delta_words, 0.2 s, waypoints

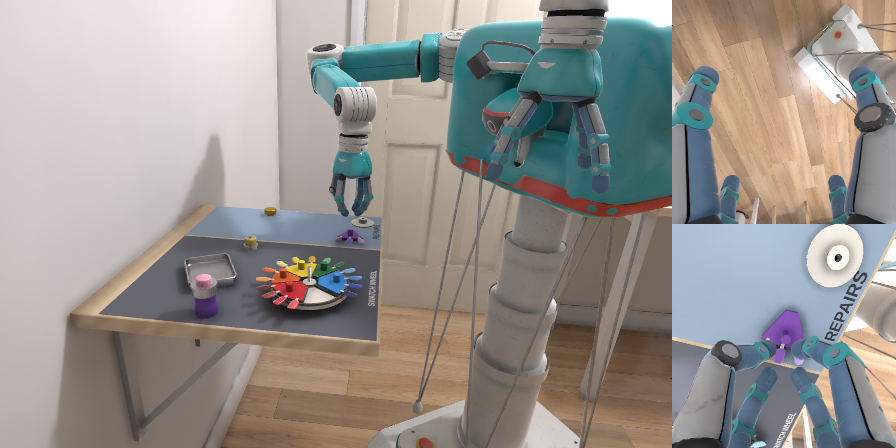R 40 314 860, 0 100 0, 82 0 -57, 22, tips 0 -18 123, 18 0 124, 0 18 123, -18 0 123. L 245 118 492, 0 100 1, -41 0 91, 126, tips 0 73 123, 73 0 123, 0 -73 123, -73 0 123. Base. Camera 383, 1 38 93, 100 -3 0

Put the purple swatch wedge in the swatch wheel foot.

R right 1 down 20 away 1 tipaway 0i500500500m500500500r499500500 B500500500
